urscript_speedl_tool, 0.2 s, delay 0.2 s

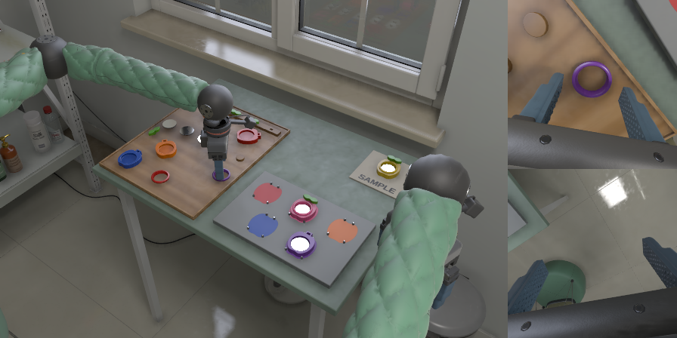R 242 725 528, 0 100 0, 57 0 -82, 110. L -112 949 1059, 0 100 0, -2 0 -100, 65. Camera 995, -2 67 74, 100 2 0

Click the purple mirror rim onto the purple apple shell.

speedl(in_tool([0.001, -0.001, 0.000, 0.00, 0.00, 0.00]), a=5) # right
rq_move(0) # right
speedl(in_tool([0.002, -0.002, 0.033, 0.00, 0.00, 0.00]), a=5) # left
rq_move(104) # left
